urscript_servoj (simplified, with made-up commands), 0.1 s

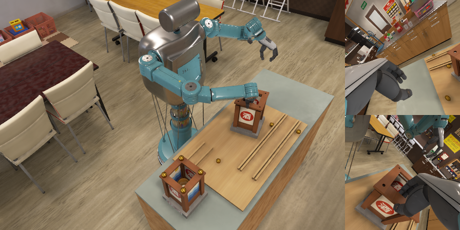R joints 88 6 -84 51 117 -73 -64, 518 36 1057, -2 2 -100, -26 97 2, 26, tips 15 26 124, 21 67 125, 5 68 125. L joints 50 54 -19 128 47 -115 58, 440 341 1150, 0 0 -100, -92 -39 0, 30, tips 15 -25 125, 21 -69 126, 4 -69 126. Torso joints 380. Base. Camera 986 -939 2101, -52 45 -73, 73 68 -10
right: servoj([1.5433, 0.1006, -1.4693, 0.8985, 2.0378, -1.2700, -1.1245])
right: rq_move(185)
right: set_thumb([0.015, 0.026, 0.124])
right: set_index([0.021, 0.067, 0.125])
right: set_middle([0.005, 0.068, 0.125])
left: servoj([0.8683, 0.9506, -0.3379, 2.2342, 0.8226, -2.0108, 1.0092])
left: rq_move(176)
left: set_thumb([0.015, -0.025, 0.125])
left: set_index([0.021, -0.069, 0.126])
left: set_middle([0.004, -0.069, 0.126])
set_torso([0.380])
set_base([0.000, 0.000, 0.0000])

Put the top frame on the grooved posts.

right: servoj([1.5385, 0.1000, -1.4836, 0.8943, 2.0482, -1.2582, -1.1358])
right: rq_move(225)
right: set_thumb([0.017, 0.051, 0.116])
right: set_index([0.020, 0.051, 0.120])
right: set_middle([0.004, 0.059, 0.122])
left: set_thumb([0.015, -0.024, 0.125])
